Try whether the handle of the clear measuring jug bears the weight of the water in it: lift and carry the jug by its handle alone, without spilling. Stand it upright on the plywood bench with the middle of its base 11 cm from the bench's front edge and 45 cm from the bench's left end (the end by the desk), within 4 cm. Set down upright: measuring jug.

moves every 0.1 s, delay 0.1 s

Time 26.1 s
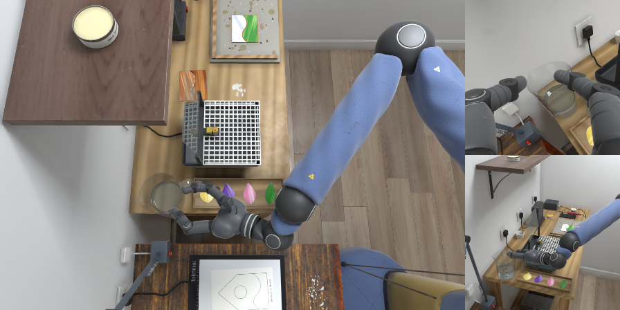C576 R465712266410530533544545578065t500466677i515527678m485580678e595655345

R507505496499504501500t500504500i500501500m500492500e497524496
R506504496499504501500t500503501i500502501m500490500
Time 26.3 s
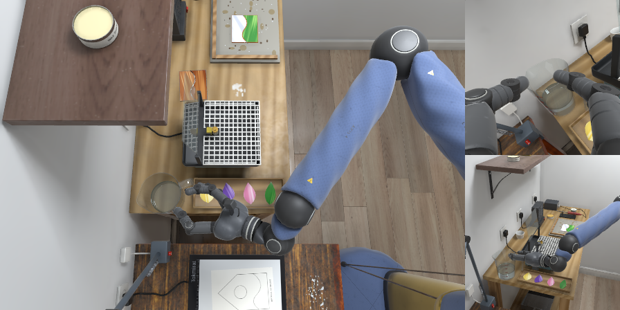C576 R467714266411530535546546576060t500468676i515525677m485575679e594659344

R505504497500505500500t500500501m500491499
R504503497500504501500m500490500
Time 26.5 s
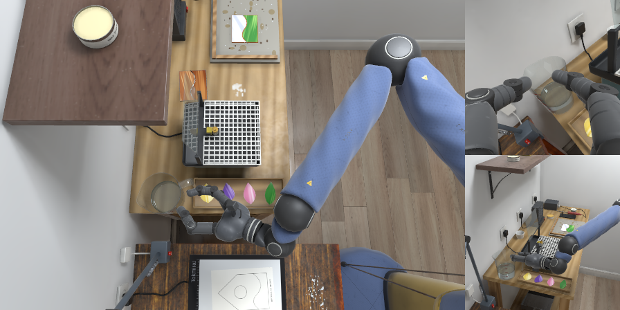C576 R468715266412529537547547575053t500471676i515525678m485569679e593665344

R505504498500504500500i500501500m500489500
R506503497500505501500m500488500
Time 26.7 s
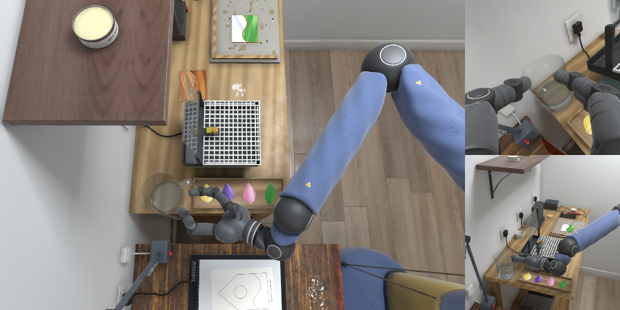C576 R468717266413529540550547573050t500471676i515526678m485561678e594675343

R508507497499507501500m500489500
R508510496499507501500m500489500
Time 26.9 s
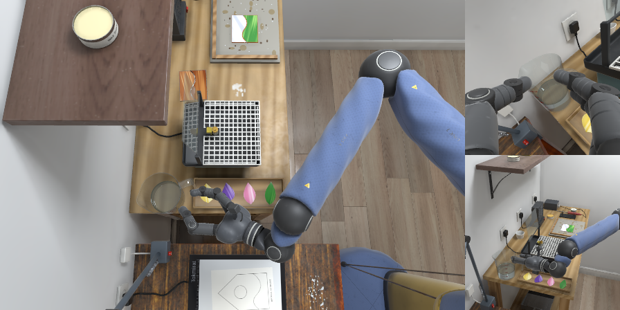C576 R469718266414529542552547571047t500471676i515527678m485556678e595679342

R508511497500508501500m500488500
R508511498500508501500m500488500
